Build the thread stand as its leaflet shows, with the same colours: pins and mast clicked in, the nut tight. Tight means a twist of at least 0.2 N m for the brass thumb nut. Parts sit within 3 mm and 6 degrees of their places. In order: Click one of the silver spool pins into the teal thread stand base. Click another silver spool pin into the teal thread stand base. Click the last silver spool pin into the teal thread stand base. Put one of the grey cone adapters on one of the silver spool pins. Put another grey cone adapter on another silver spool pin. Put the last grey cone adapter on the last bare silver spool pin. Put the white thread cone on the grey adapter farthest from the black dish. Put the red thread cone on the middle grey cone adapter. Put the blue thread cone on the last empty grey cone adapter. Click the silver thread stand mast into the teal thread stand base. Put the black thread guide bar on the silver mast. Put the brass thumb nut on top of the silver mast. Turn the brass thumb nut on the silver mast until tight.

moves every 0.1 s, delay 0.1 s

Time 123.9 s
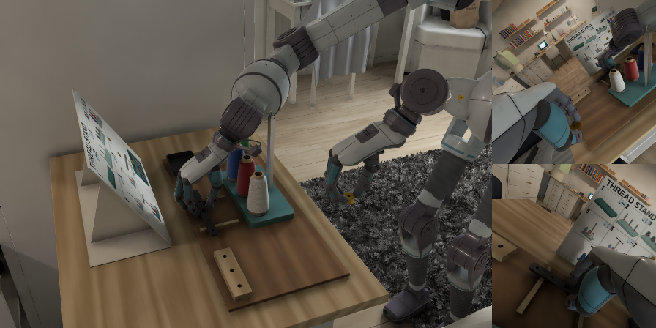C533 R472699502498600499406498465019t521536653i534573655m509579655e541635618 L554654455501600500597499522016t522461653i533424654m509424654e683594408

Rt501512497i499497498m500494498
R500499500t502518495i499494497m500492497
R501491500
R501481500i498491497m499494498e495491504
R503470502e493487506
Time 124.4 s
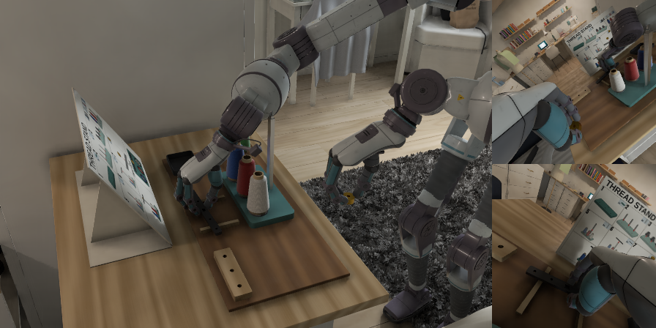C533 R472698502498600499406498465013t521540652i534572655m509575654e541635619 L554654455501600500597499522016t522461653i533424654m509424654e683594408

R505462504e493486508
R507455505m500495498e492485510
R509450505e491482510
R510448506
R509446506500499499500
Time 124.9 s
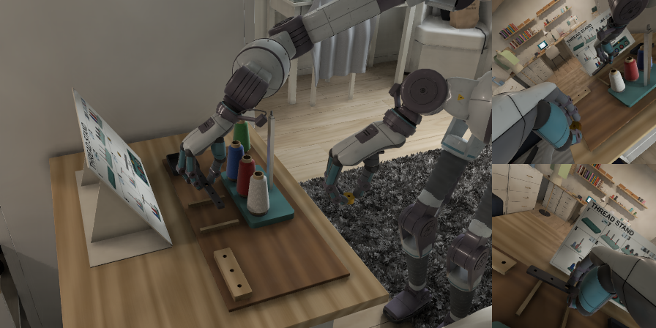C533 R475677504497600499406497465013t521540652i533572655m509574654e537627623 L554654455501600500597499522016t522461653i533424654m509424654e683594408

R510447506
R510447507501499500500e491479505
R512447507e491478505
R516450510e493480507 Lt501490498i499504499m500506498
R524458515e496485512
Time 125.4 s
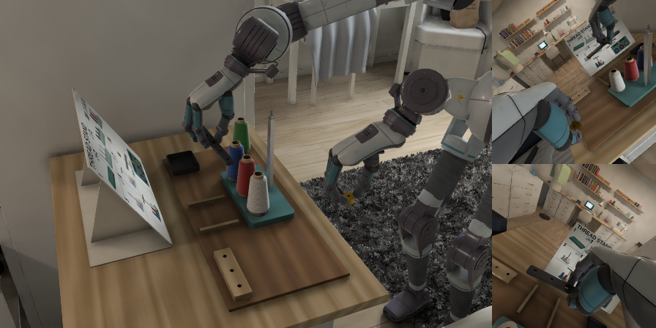C533 R480649507497600499407497464013t521540652i533572655m509574654e533617627 L554654455501600500597499522016t522461653i533424654m509424654e683594408

R532465519500499499500e499488518
R540479524e502493523
R545489526501499499500e504497526
R546498527e506500527
R543499525e507500525
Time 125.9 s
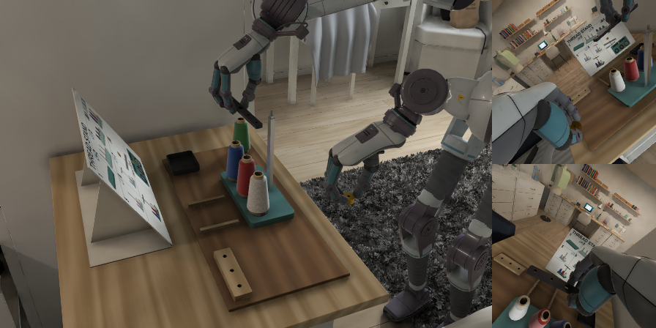C533 R498633517497600499407497463013t521540652i533572655m509574654e533612638 L554654455501600500597499522017t522461653i533424654m509424654e683594408

R535500520e506499520
R525502514
R513502508501499499500
hold
hold
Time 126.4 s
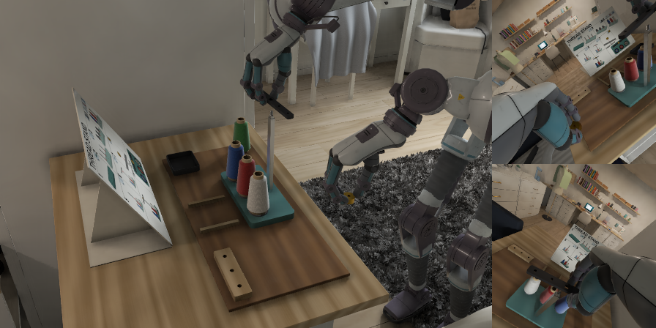C533 R514633526497600499407497462013t521540652i533572655m509574654e536612647 L554654455501600500597499522017t522461653i533424654m509424654e683593408

hold
hold
R501504500500503500500
R502508499500505500500
R502510498500506500500
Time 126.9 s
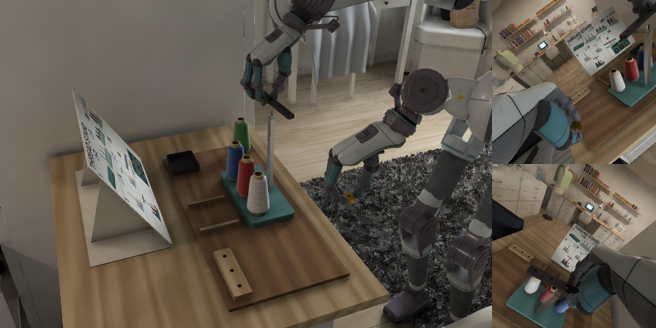C533 R514633526497600499407497463013t521540652i533572655m509574654e536612647 L554654455501600500597499522017t522461653i533424654m509424654e683593408

R501509498500505500500
R501508499500503500500
R500507500
R500507500
R500508500
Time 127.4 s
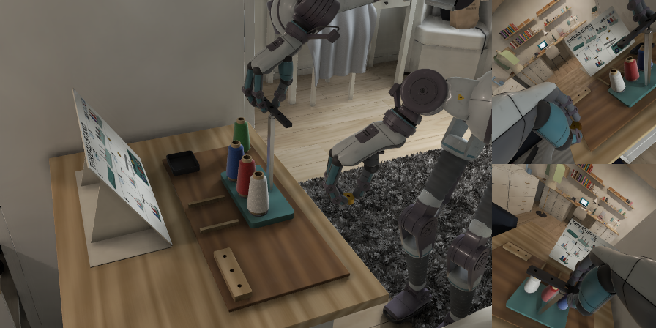C533 R515638525497600500405497470013t521540652i533572655m509574654e536615645 L554654455501600500597499522017t522461653i533424654m509424654e683593408

R500507500t503514497m500494498
R500506500
R500506500
R500507500
R500506500
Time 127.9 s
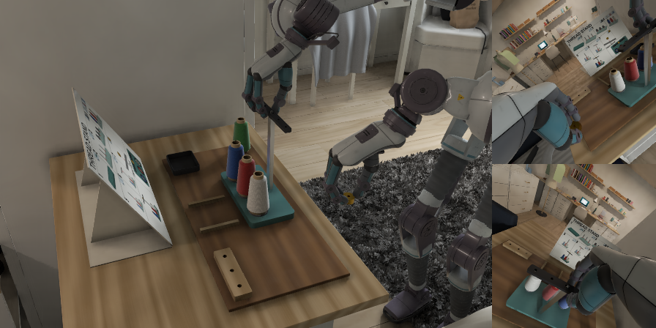C533 R515642526497600500405497470013t521540653i533572655m509574654e537617645 L554654455501600500597499522017t522461653i533424654m509424654e683593408

hold
hold
Rt502507498i499495498m500497498
Rt500499500i500499500m500499500
Ri500501500m500501500
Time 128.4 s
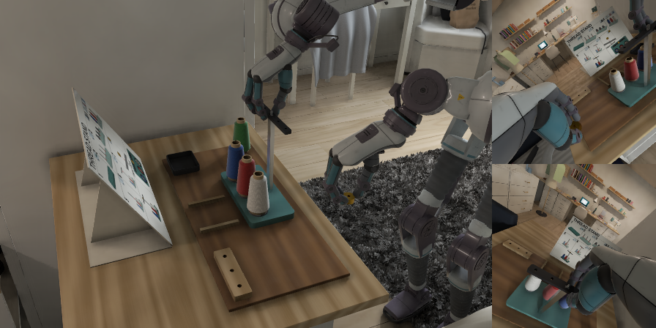C533 R515643526497600499405497470013t521539653i533572655m509574654e538617646 L554654455501600500597499522017t522461653i533424654m509424654e683593408

hold
Rt500499500i500501500m500501500
Ri500501500m500501500
Rt500495500i500506500m500505500
Ri500508500m500505500
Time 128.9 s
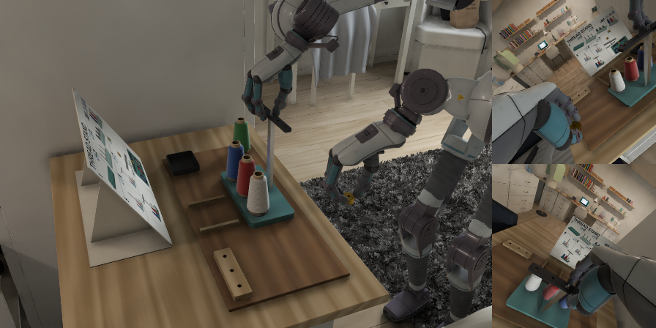C533 R515643526497600500405497470018t521537653i533574655m509576654e538617646 L554654455501600500597499522017t522461653i533424654m509424654e683593408

Rt500498500i500506500
hold
R500494501t501499500i500503500m500503500 L499495501500499500500
R500485501 L498487504500497500500
R501480510 L495475509500495501500
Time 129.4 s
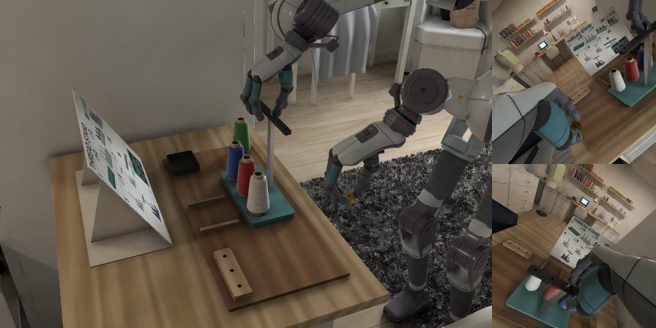C533 R515643526498600500405498470028t521534653i533582655m509582654e537617646 L554654455501600500597499523017t522461653i533424654m509424654e682593408

R503483526500501500500t500499500e501484524 L492465514500492500500
R504489542500502499500 L488460521500490500500
R504495552 L484462530499489500500e460485508
R504499556500501499500 L479471537499488499500e452487512
R505501556500502499500 L476481541499488499500e445492518
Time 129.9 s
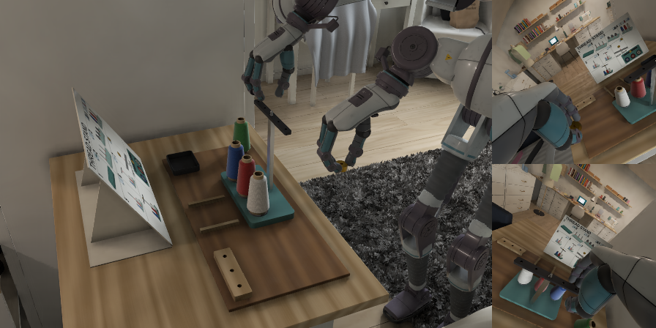C533 R517635541498600499404498472031t522532653i533584655m509584654e540609661 L549637463500600501593500537017t522461653i533424654m509424654e671588410

R505502555 L474491544500489499500e444498522
R505500555500502499500 L474497544500490500500e444499526
R505500555 L474500544499490500500e446500529
R506500554500501499500 L475500544499491500500e448501532
R505500553500502499500 L475498544499491500500e450500534
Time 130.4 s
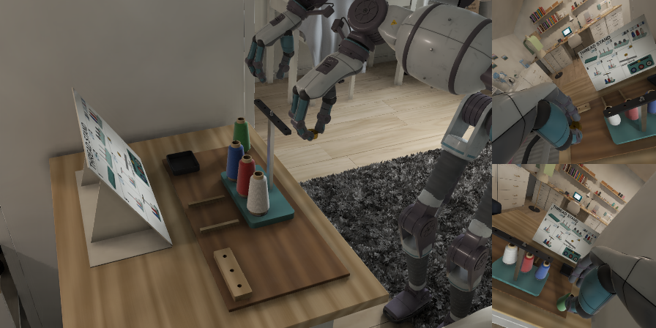C533 R519636570498600500403498474031t522532653i533584655m509584654e556589693 L536632486501600501583499555017t522461653i533424654m509424654e643587422

R505502552 L475500543499491500500e452501536
R505506551500502499500e548435533 L475501543500490500500e454501538
R505513550 L475500542500490500500e457500540
R504523547500502498500 L477500539499491500500e463501539
R502533539 L482499531499494501500e472500531
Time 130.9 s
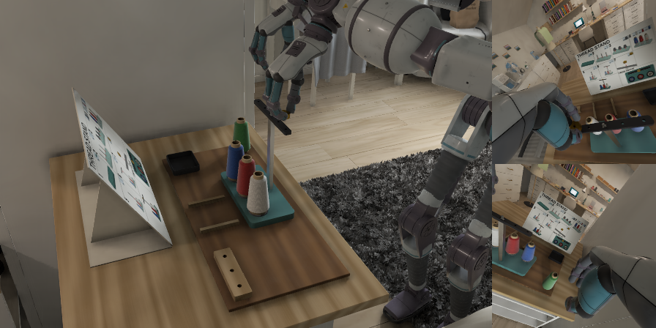C533 R522638598499600500403499477031t522532653i533584655m509584654e580555712 L523631509501600501572499569016t522461653i533424654m509424654e618587441

R502538529499502499500 L488501520500496501500e483500520
R501533517 L494501508500498500500
R501521509500501500500
R501511503 L501500498
hold
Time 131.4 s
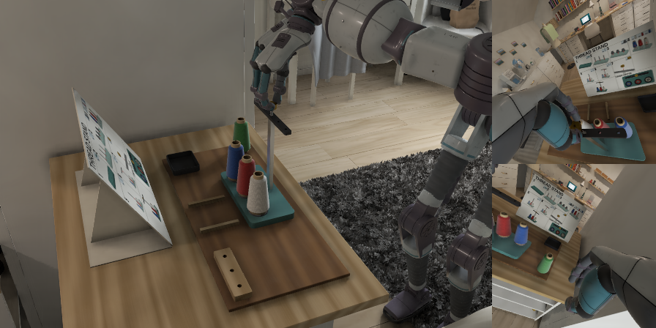C533 R524654612501600500402501480031t522532653i533584655m509584654e586547714 L517631518501600500567500574016t522461653i533424654m509424654e610587451

hold
hold
L500502504
L500504506
L500505508
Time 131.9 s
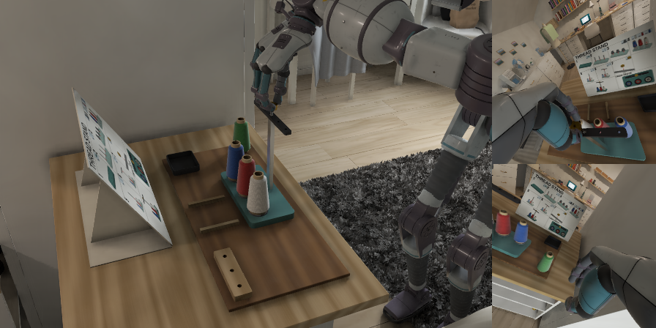C533 R524655612501600500402501480031t522532653i533584655m509584654e586548714 L517632518501600500567500574016t522461653i533424654m509424654e610587451

L500505507
L500506503
L500506499
R500500500 L500505498
L500504499
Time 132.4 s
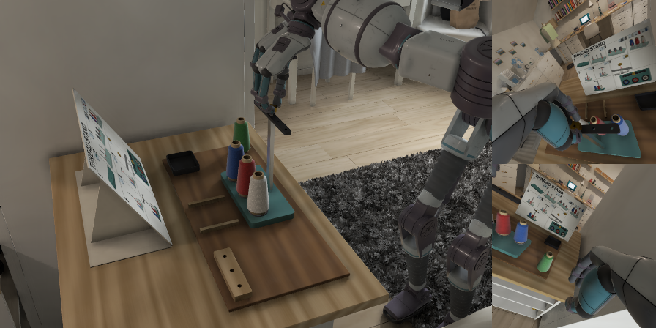C533 R524655612501600500402501480031t522532653i533584655m509584654e586548714 L517635521501600500567500574017t522461653i533424654m509424654e609589452

hold
hold
Lt499490497i499503499
hold
L500501500500501500500
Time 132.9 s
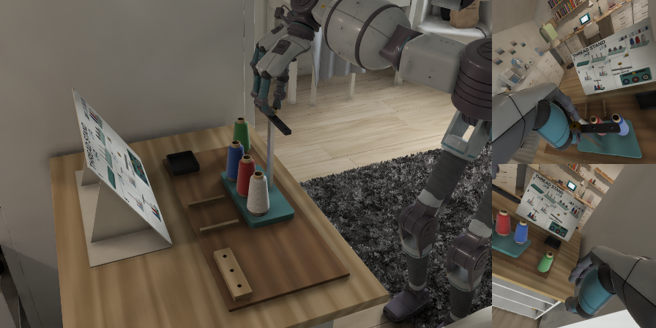C533 R524655612501600500402501480031t522532653i533584655m509584654e586548714 L517636520501600500567500574017t522461653i533424654m509424654e609590452

L500502500500508500500
L500502500500517500500t500494498i500502499m500504498
L500501500500525500500t500493498e516496479
L500501499500530500500t500492498i500503499
L500501500501533500500t500490497m499505498
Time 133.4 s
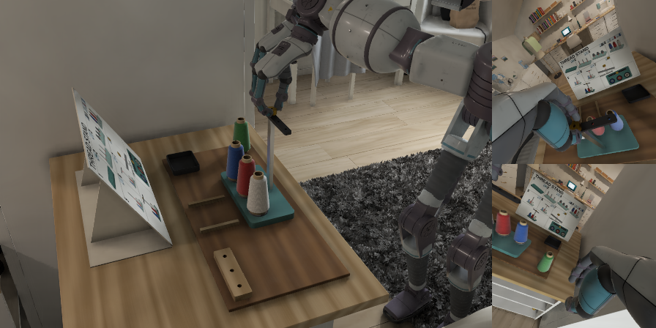C533 R524655612501600500402501480031t522532653i533584655m509584654e586548714 L517636520501600499585500553017t522461653i533424654m509424654e613589447

L500501500501533500500i499504499e522499477
L500501500501533501500
L500500499501533501500
L500500499502533500500t500490498e516500485
L499501500502533500500
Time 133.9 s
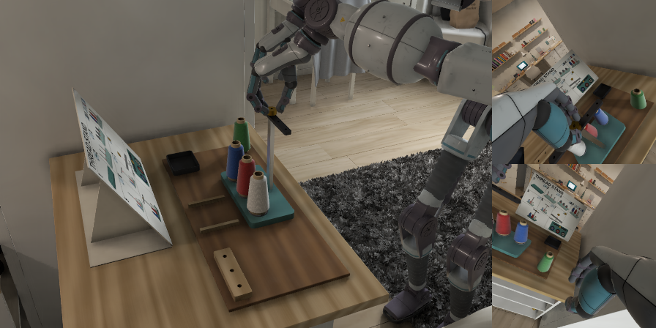C533 R524655612501600500402501480031t522532653i533584655m509584654e586548714 L517636520501600498600499495016t522461653i533424654m508424654e622588437

L499501500501533500500
L499501500501533500500
L499501500501533500500
L499501500501533499500
L499501500501533499500
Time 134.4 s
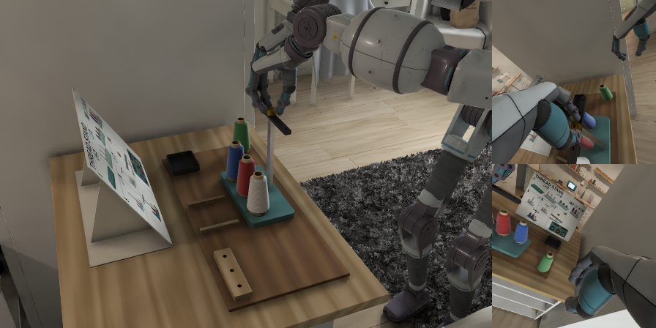C533 R524655612501600500402501480031t522532653i533584655m509584654e586548714 L517636520500600499579499439016t522461653i533424654m508424654e626589434

L499501500501533499500
L499501501501533499500
L499501501500532499500e482505519
L499501501500528499500
L499501501500522499500
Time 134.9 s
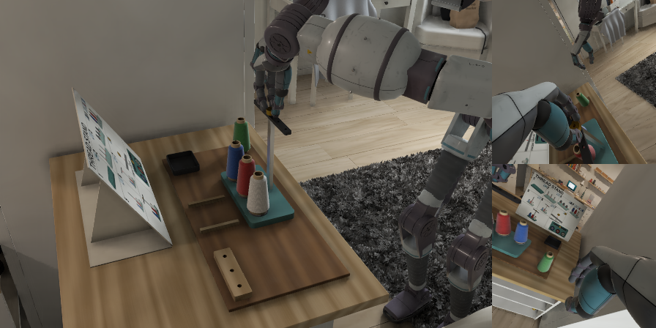C533 R524655612501600500402501480031t522532653i533584655m509584654e586548714 L517636520500600499532499405016t522461653i533424654m508424654e620593440

L500501501500513499500
hold
hold
L500501501500504500500t499492498i499503499m500504499
L500501501500507500500t500497500i500501500m500501500
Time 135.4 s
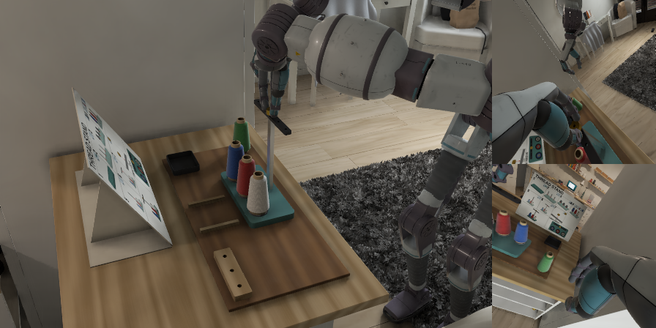C533 R524655612501600500402501480031t522532653i533584655m509584654e586548714 L517636520500600500516500401016t522461653i533424654m508424654e616594445

L499501501500506499500t500501500i500499500m500499500
L499500501500501499500
L500496501500492500500i500499500m500499500e506496493
L501492500500483501500t500500499i500499500m500498500e513493484
L501492499500474501500t500500499i500498500m500498500e518492479
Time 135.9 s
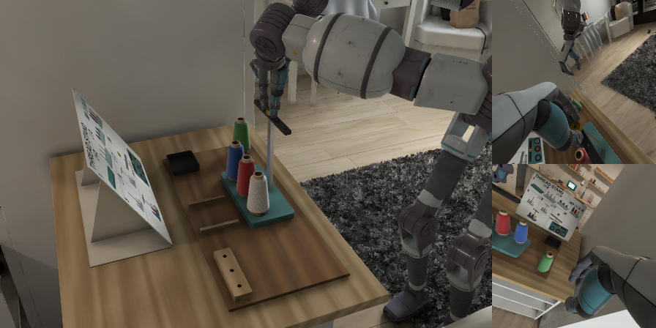C533 R524655612501600500402501480031t522532653i533584655m509584654e586548714 L517635520501600500518499402020t522463653i533422654m508423654e615593445

L501497499501467501500t500502500m500498500e521493477
L501499500501463501500t499502500m500498500
L501499501501463501500
L501501501501463501500i500499500
L500500500501463501500
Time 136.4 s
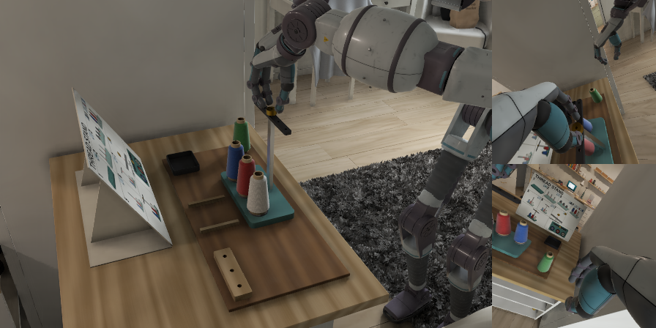C533 R524655612501600500402501480031t522532653i533584655m509584654e586548714 L517634520501600499571499430024t522465653i533420654m508420654e624588435

L500500500501463501500m501499501e503488496
L500500500500463501500
L500500500500462500500
L500500501500462500500i501500501
L500500501499463500500e483497515
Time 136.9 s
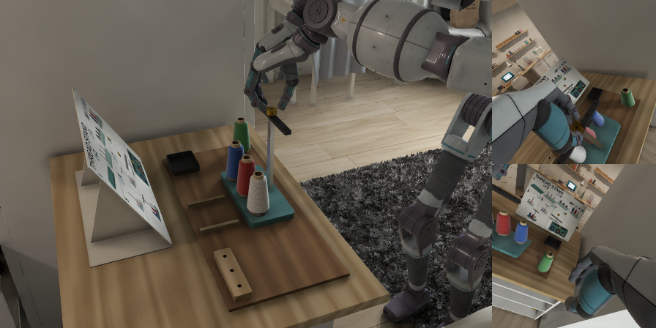C533 R524655612501600500402501480031t522532653i533584655m509584654e586548714 L517634520501600501600499491025t522465653i533420654m509419655e625583434

L499500501499463501500
L499500500499462500500e477497523
L500501500499462500500
L499500500498463500500
L500502501499464499500i500503500m500503500e474503531
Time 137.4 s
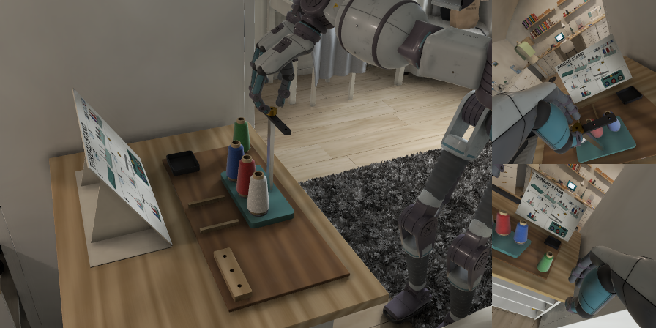C533 R524655612501600500402501480031t522532653i533584655m509584654e586548714 L517633520499600502583500556025t522465653i534420655m509419655e615583444

L500505501499469499500t500497501i500506500m500506500e478497527
L500508500498477499500m500506500e483488520
L500507500498487499500t500496500e489488512
L500503500499496499500t500498499i499502499m500502499e496493504
L500501500499507500500t500495499i499504499m499503499
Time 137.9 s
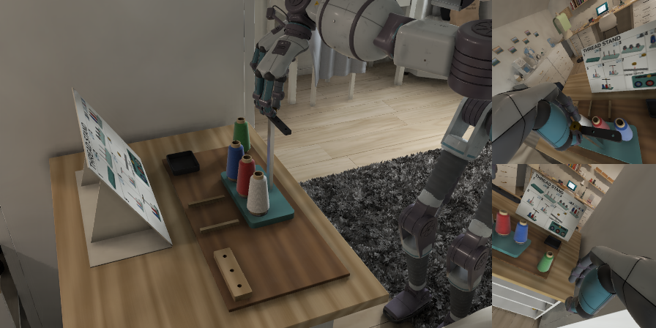C533 R524655612501600500402501480031t522532653i533584655m509584654e586548714 L517636520500600500554500584018t522463654i534425655m509424655e606581455

L500501500500517500500t501491498i499505499m499505498
L501501500500528500500t500493498i499504499m500503498
L501500500500535500500t500493498m500503498
L501500500500538500500t500492498i499505498m500504498
L500500499501539500500t500491498
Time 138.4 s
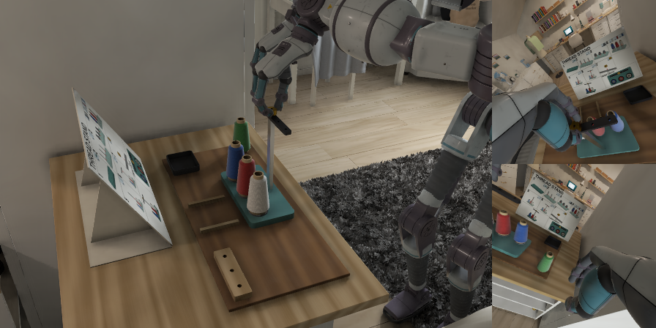C533 R524655612501600500402501480031t522532653i533584655m509584654e586548714 L517636520500600499584500554017t522462653i534425655m509424654e612580447

L500500499501539500500
L501500500501539500500
L501500500501539500500
L500500499501539500500e517501485
L500500499502538500500
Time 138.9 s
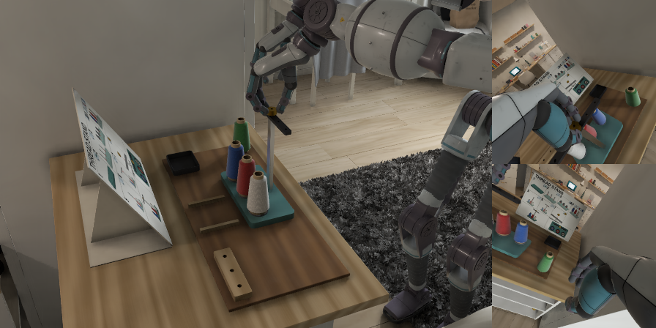C533 R524655612501600500402501480031t522532653i533584655m509584654e586548714 L517636520501600498599499485016t522461653i534425655m509424654e623581435

L500500500502536500500
L500500499501535500500
L499500499501535500500
L499500500501536500500
L500500500500537499500
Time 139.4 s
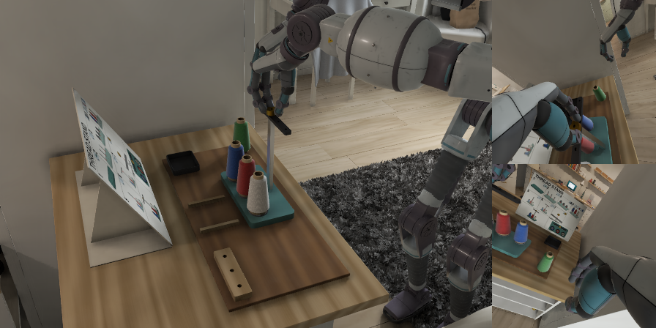C533 R524655612501600500402501480031t522532653i533584655m509584654e586548714 L517636520499600499569500427016t522462653i534425655m509424654e625584434

L500500500500534499500
L499500500500527499500e484506516
L499500500500517499500
L500500500
hold
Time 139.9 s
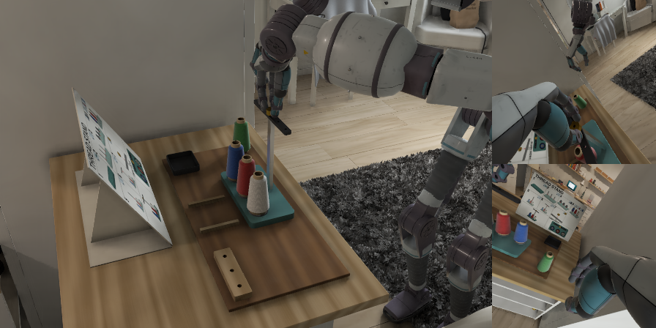C533 R524655612501600500402501480031t522532653i533584655m509584654e586548714 L517636520499600500528500404016t522462653i534425655m509425654e619589441

Lt499493498m500503499
Lt499495498i499504499
L500500500500502500500t500497500i500502500m500501500
L500500500500506500500t500499500i500499500m500500499
L500500500500506500500t501500500m500499500
Lt500501500
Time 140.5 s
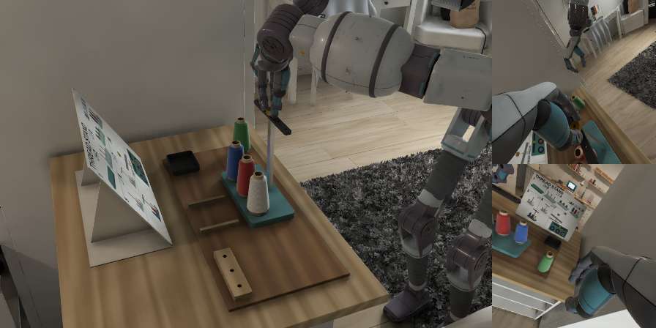C533 R524655612501600500402501480031t522532653i533584655m509584654e586548714 L517636520500600500523500403018t522463653i534424655m509424654e618590442

L500497500500496500500i500499500m500499500
L500493500500487500500t500502500i500498500m500498500
L501492500500478500500t500503500i500497500m500497500e513488485
L501495500500471500500t500502500i500497500m500497500e517485482
L501498500501467500500t499500500i500497500e517483482
